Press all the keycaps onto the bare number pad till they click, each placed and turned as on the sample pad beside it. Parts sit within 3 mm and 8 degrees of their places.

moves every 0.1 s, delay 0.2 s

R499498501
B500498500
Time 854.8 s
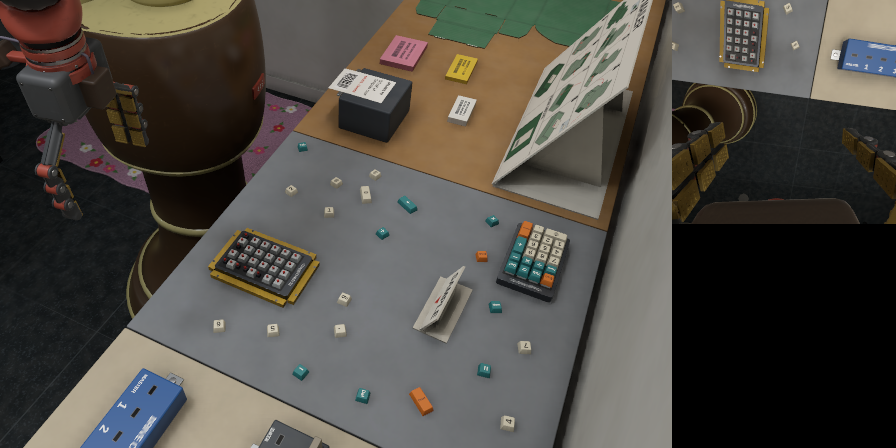C547 R426635393500600500473500404132e422499474

B499494500
B498489500
B496483500
B495476500
B494471500
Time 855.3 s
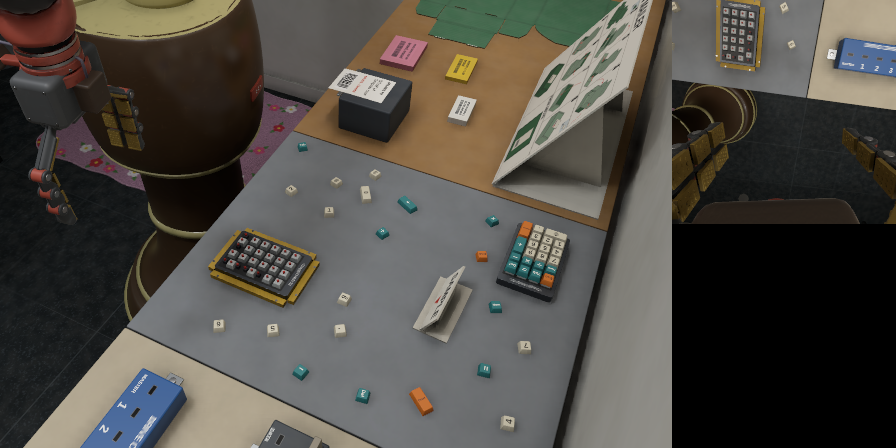C547 R424634389500600500473500404132e420499469

B494467500
B493462500
B492458500
B491456500
B491454500
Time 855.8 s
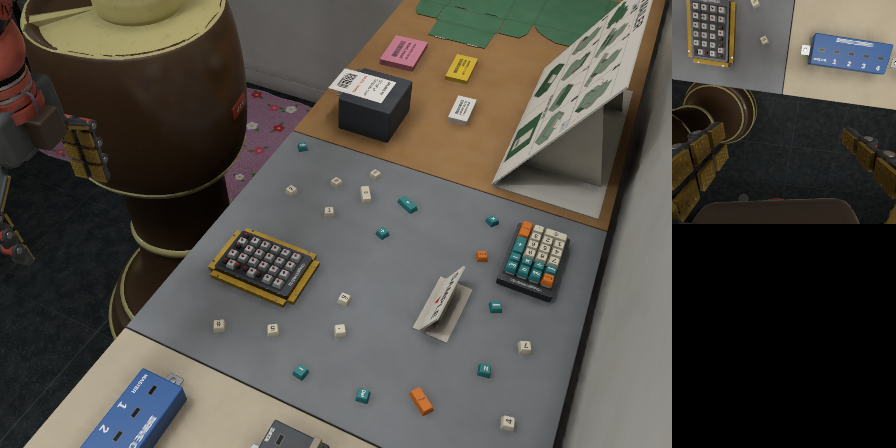C547 R417634373500600500473500404132e413499456

B491451500
R500498502 B491450500
B490450501
B490451501
B491452500
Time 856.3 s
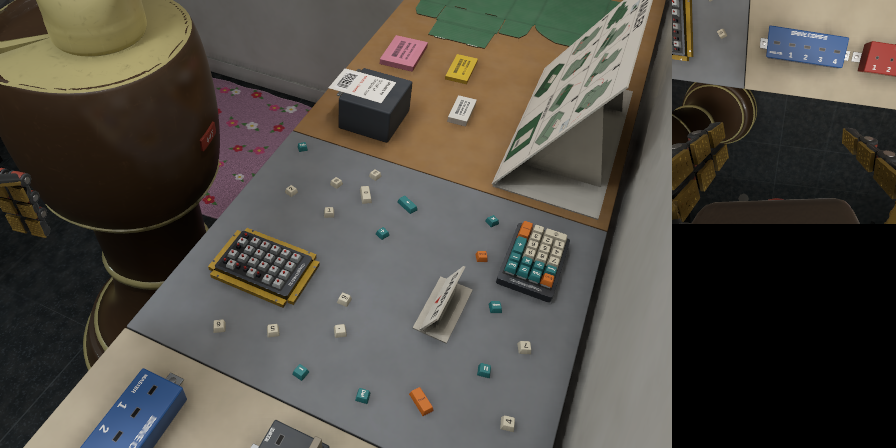C547 R404635347500600500473500404132e399499428

B491454500
B492457500
B492461500
B493464500
B494469500
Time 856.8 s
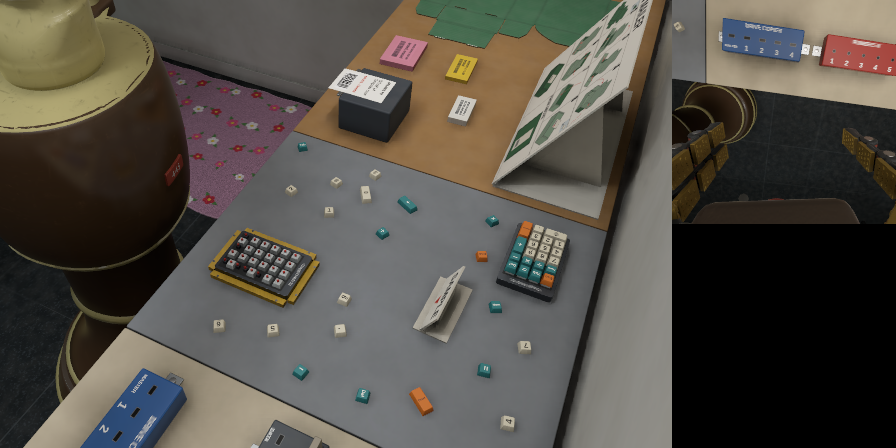C547 R392635325500600500473500404132e388499406

B495474500
B496479500
B497485500
B498491500
hold
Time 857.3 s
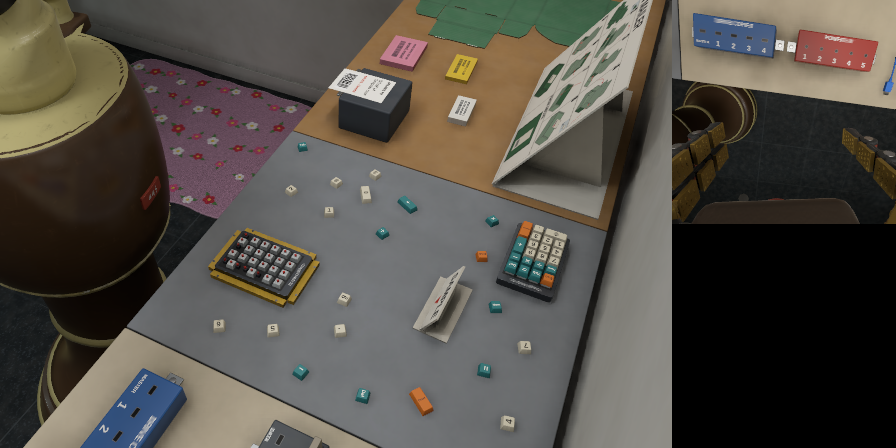C547 R387634314500600500473500404132e383498396

hold
R500498502
R504497506
R511496511
R522492522
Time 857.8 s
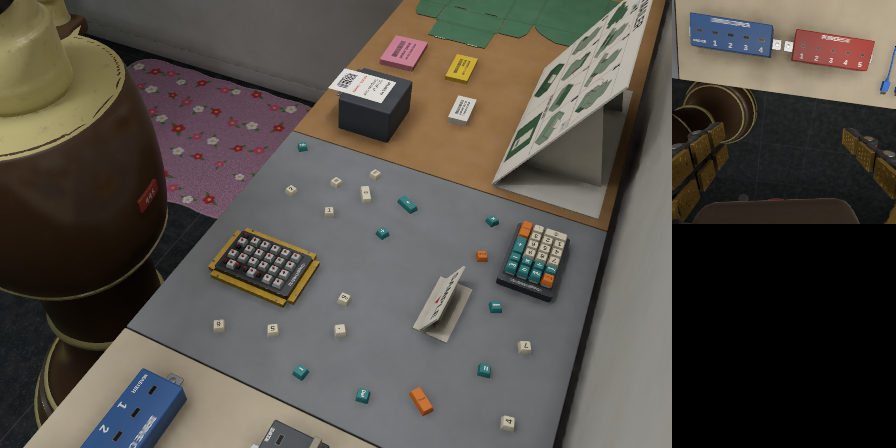C547 R387634314500600500473500404132e382498394

R532489532
R539486540
R542486543
R543486543
R542487543
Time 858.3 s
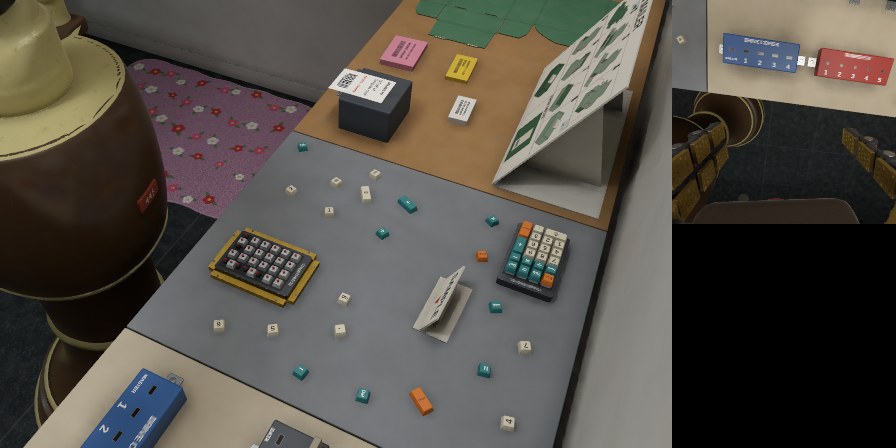C547 R405629330499600499473499404132e388492409

R543486543
R543486544
R543486544
R544486543
R544486543
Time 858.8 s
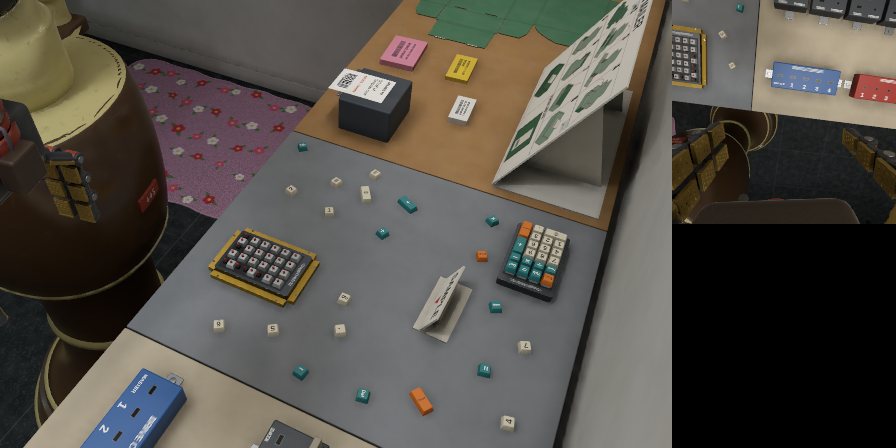C547 R427623351499600499473498404132e391488422

R544486543
R543486544
R542486542
R536488536
R529490528
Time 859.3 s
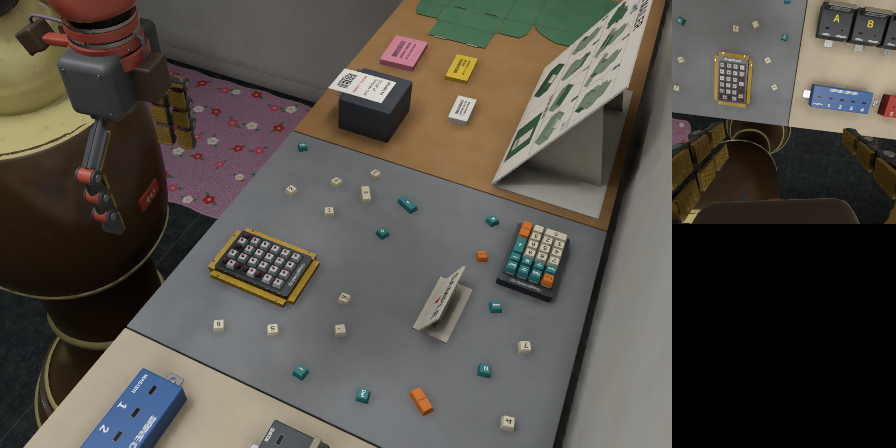C547 R454616376499600498473498404132e392486435

R519493519
R510496511
R504497504
hold
R499499500
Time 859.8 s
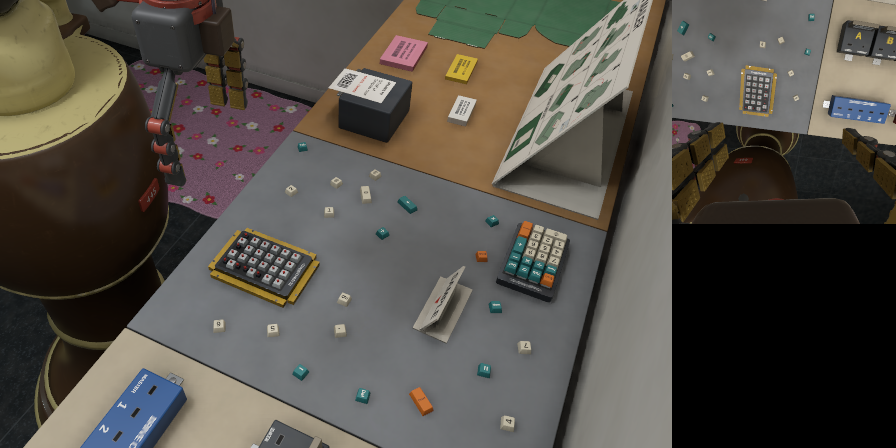C547 R463613386500600499473499404132e393485437

hold
hold
hold
R498497500
hold
hold
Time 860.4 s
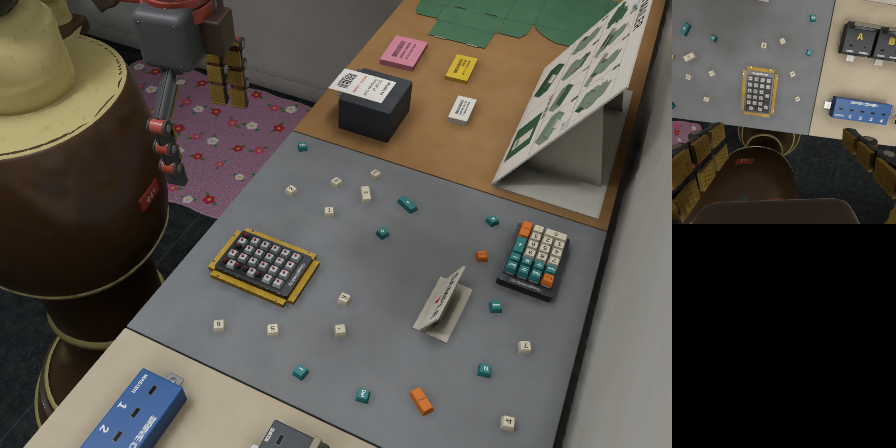C547 R463613385500600500473500404132e393485437

hold
hold
R503505500500499500460
R510513501500497500460
R520526502500489500460
R528537502500480500500
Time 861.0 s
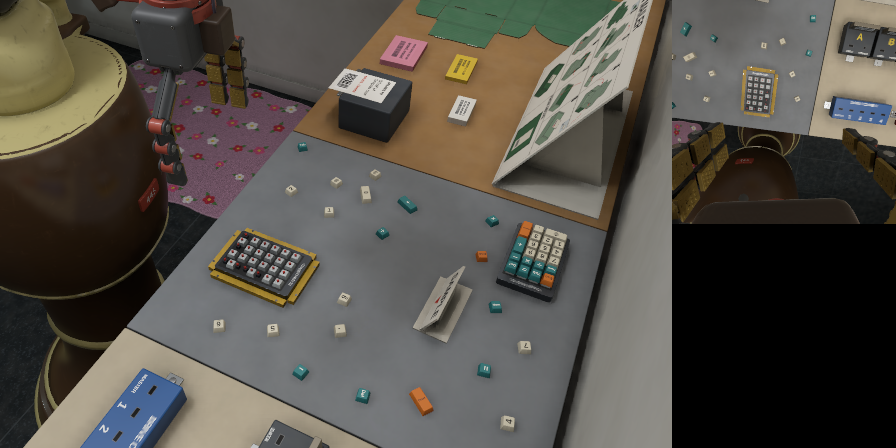C547 R464614385500600500474500403132e396486435

R534545502500473499500
R537549504500469499460
R537550504500468498460
R537551504500468498460
R537551504500467498460
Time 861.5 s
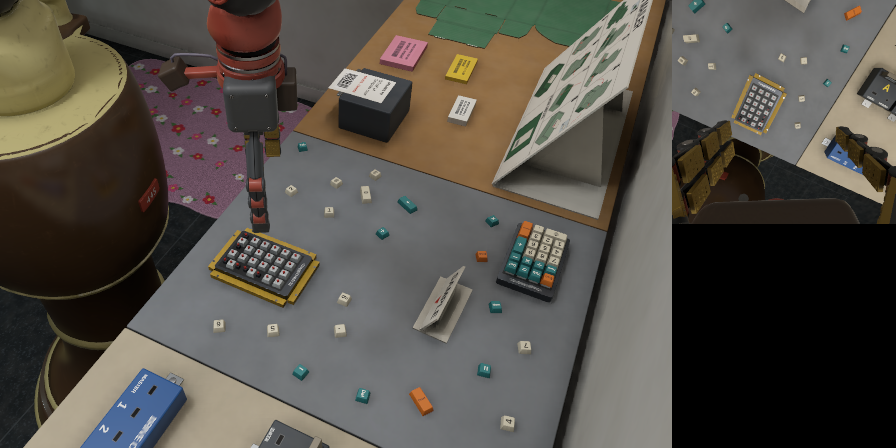C547 R482638387498600500519501402112e421497423

R535553503500467498460
R531555503500468498460
R525556503500468498460
R515549502500471498460
R505539500500476498465
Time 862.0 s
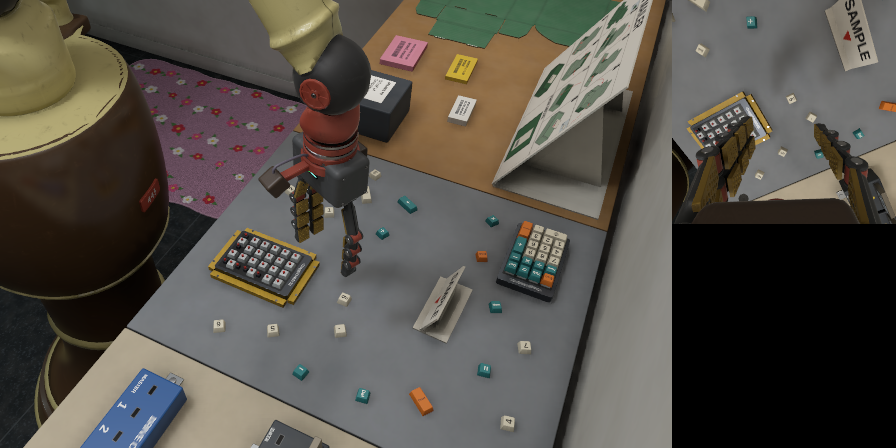C547 R500664388498600500567501426070e442513416

R500525500500486498500
R499514500
R499505500499499498500
hold
hold
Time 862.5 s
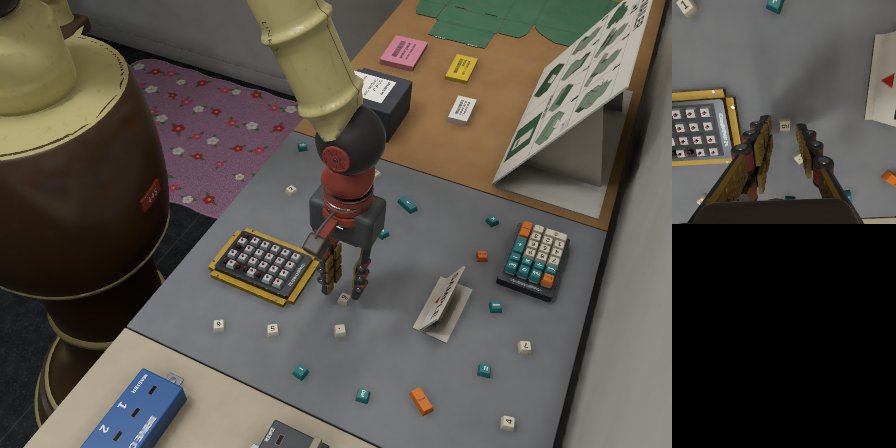C547 R504684388500600500589501454026e453527412

hold
R500503499
R500506499
R500507499
R500506499
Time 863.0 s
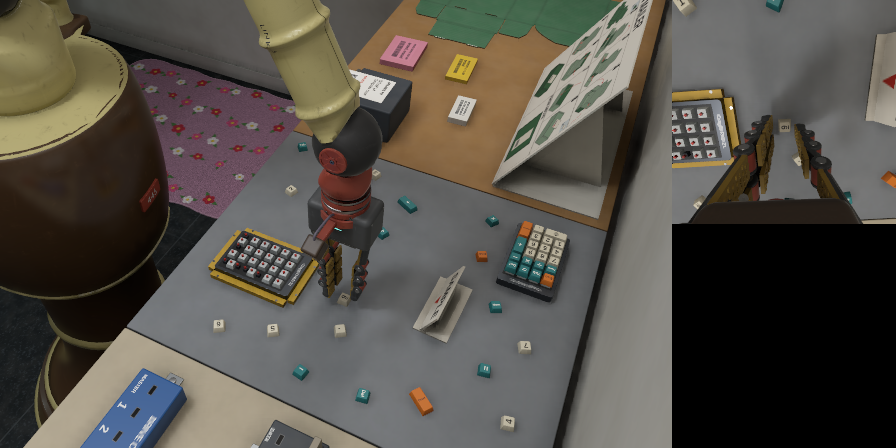C547 R504685388500600500589499454026e453527412

R499505500
R499502500
hold
hold
R499499500500500500483
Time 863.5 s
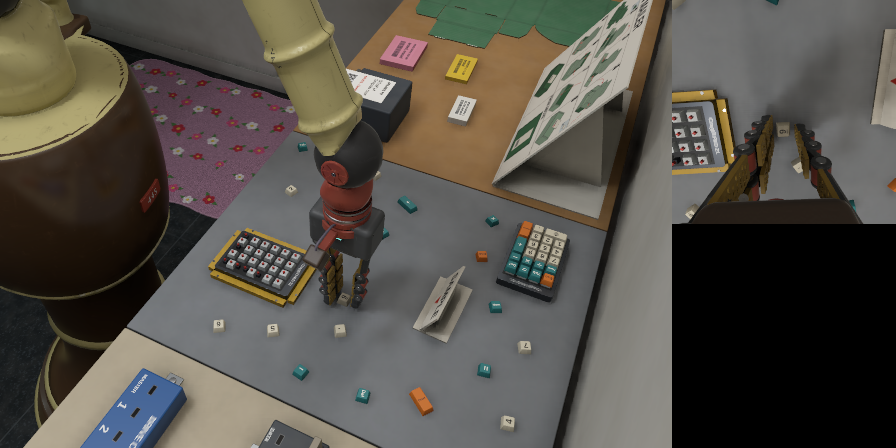C547 R505689388500600500589500454026e455530411

hold
hold
hold
hold
R499498501
hold
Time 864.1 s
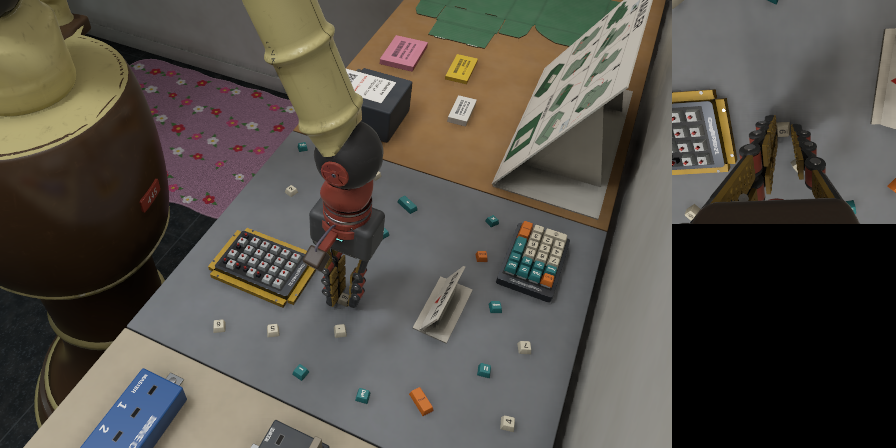C547 R505689388500600500589500454015e455530411

hold
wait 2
R499496500500501500500
R499493500500504500500
R498488500500514500500
R496484501500527500500
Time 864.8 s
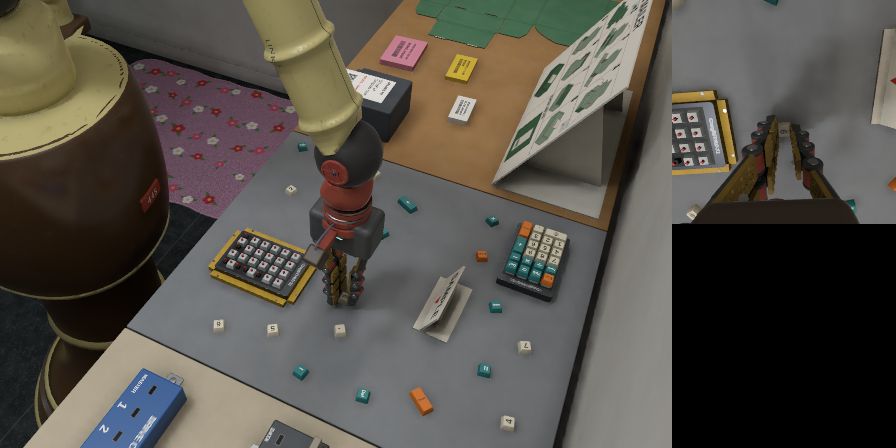C547 R505688388500600500588500452014e454529411

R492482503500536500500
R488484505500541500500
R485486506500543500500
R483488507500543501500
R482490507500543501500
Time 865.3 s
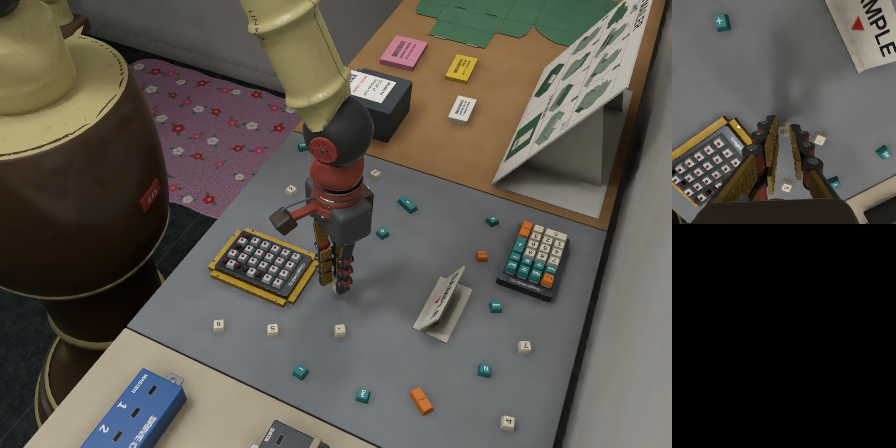C547 R500680390501600499539499408014e449522414

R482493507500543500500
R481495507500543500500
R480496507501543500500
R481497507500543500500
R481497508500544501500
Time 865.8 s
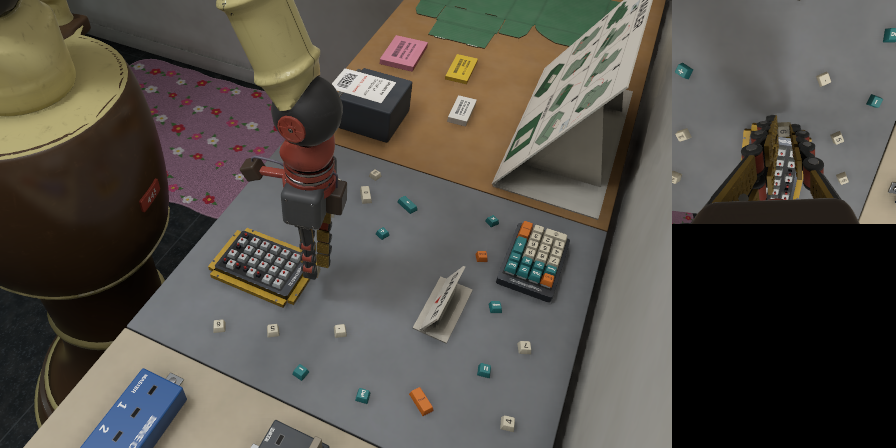C547 R490677394500600500459500409015e443517416

R480498508500544501500
R480499508500543500500
R480500508500543500500
R481499507500543500500
R480499507500543500500
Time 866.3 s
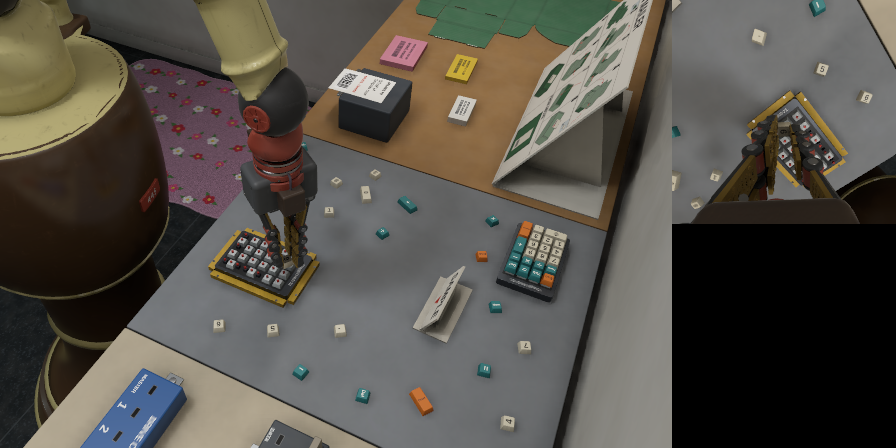C547 R480677398500600500405500468014e439514418

R481500507500543500500
R486502506500538500500
R491505504500531501500e506503498
R496505502500518501500e508504497
R499503500500507500500e506504498
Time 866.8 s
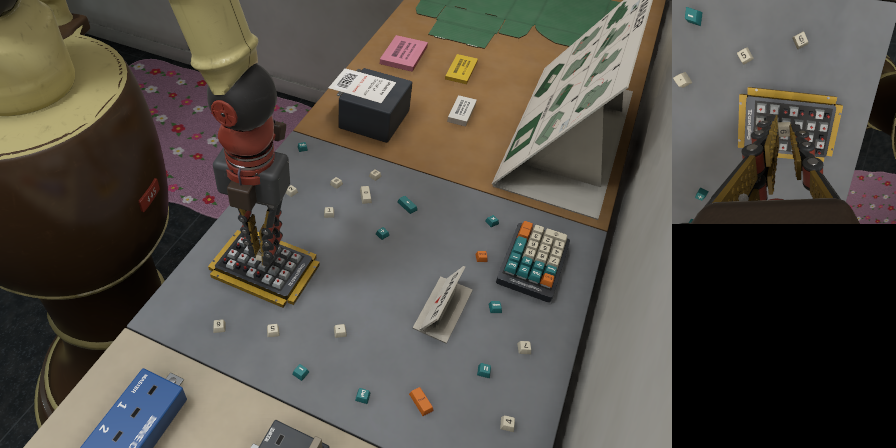C547 R472679401499600500408499540014e437513419

hold
hold
hold
hold
R499503501500499500500
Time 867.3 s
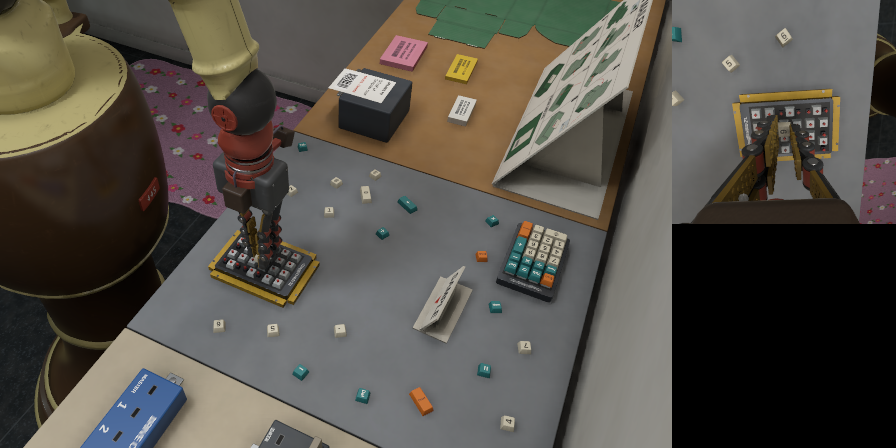C547 R472680401499600500411499545014e437514418

R500506502500498500500
R500507501
R499505500
R498505500500500499500
R499505500
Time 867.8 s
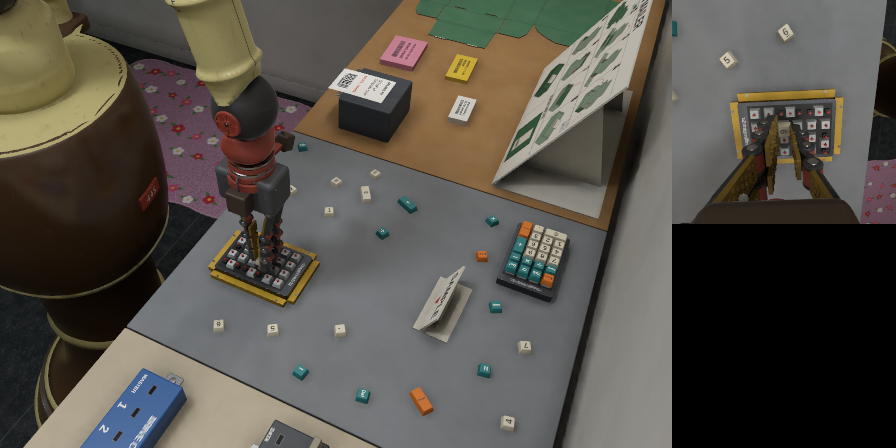C547 R472683402499600500410499544014e440516417

R498505501
R498506501
R498507501
hold
R498507501
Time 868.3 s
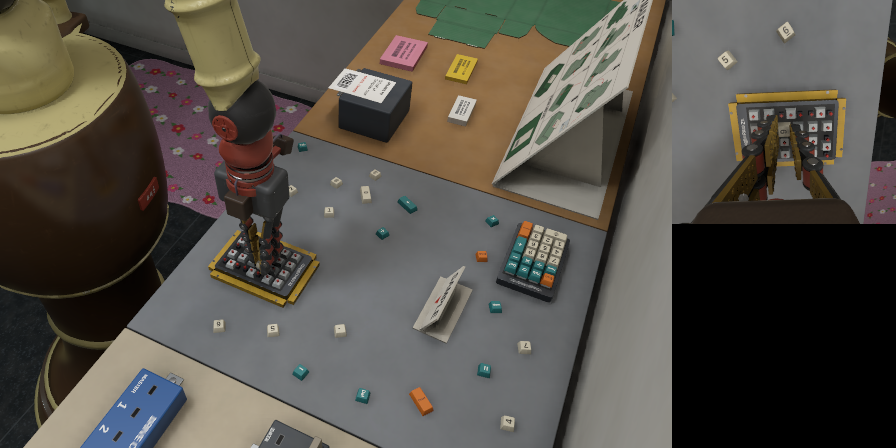C547 R472684402500600500410500544014e440517417

R498506501500500500513
R498502500
R498499500
R498498500
hold
hold
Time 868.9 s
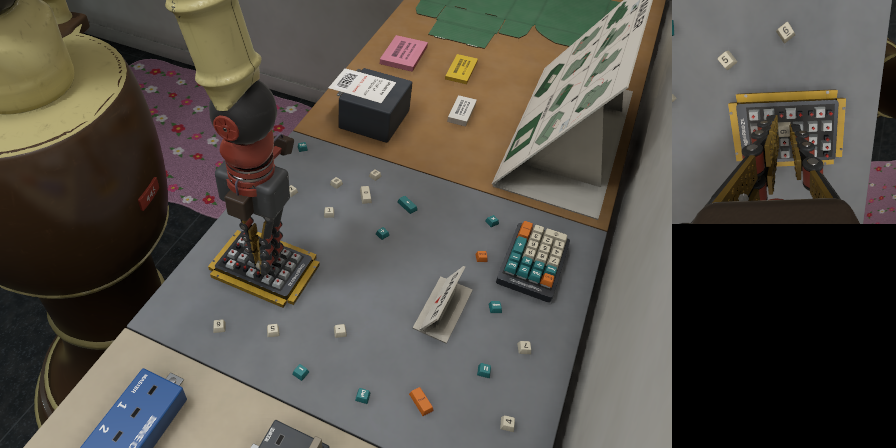C547 R472684402500600500410500544014e440517417

hold
hold
hold
R501491501
R506483502500497500500
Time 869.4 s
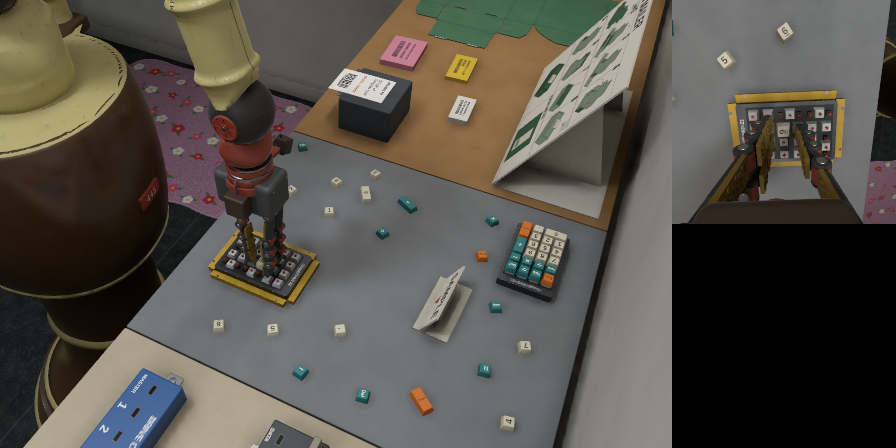C547 R472684402500600500410500544027e440517417

R521480506500485500500
R538481511500472500500
R551485515500463501500
R559489517501458500500
R560493518501457500500
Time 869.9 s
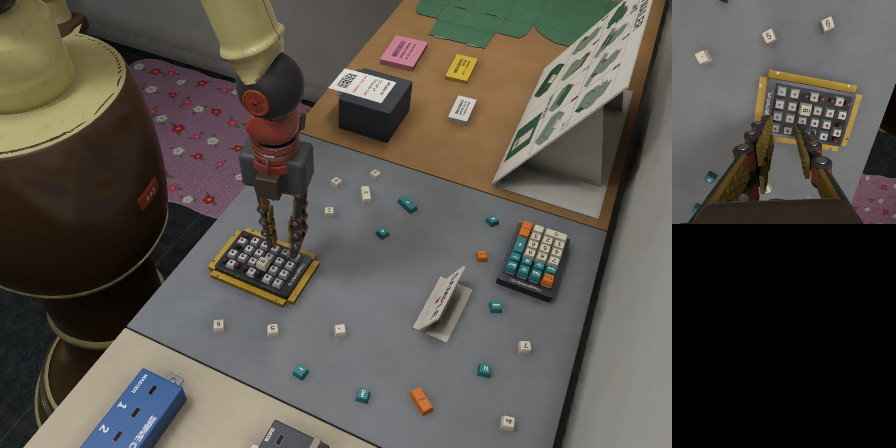C547 R484676405500600499401500516027e440513422

R559495518501457500500
R559497518501456499500
R560498517501456499500
R560499517501457499500
R560500517501457499500
